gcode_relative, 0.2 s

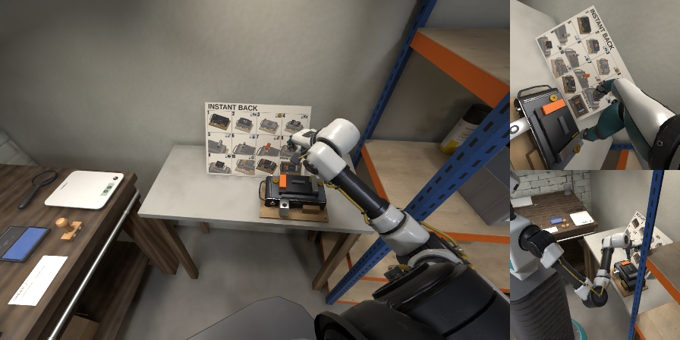R 467 -400 1060, 16 -19 -97, 99 4 15, 80, tips 15 -1 124, 24 94 125, 6 94 125, -10 40 66, -22 39 59. Base. Head -26 46. Camera 64 -41 1537, 63 -30 -72, -44 -90 0

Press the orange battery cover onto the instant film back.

G91 G1 X4.1 Y0.1 Z-9.2 A2.9 B0.8 C-8.0 S79.5
